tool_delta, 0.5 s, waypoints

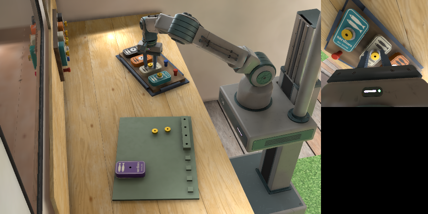R -59 1108 1565, 0 100 -1, -97 0 23, 34. Base. Camera 1174, -1 66 75, 100 1 0

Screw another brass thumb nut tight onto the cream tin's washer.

R499500499499500366500 B500500500
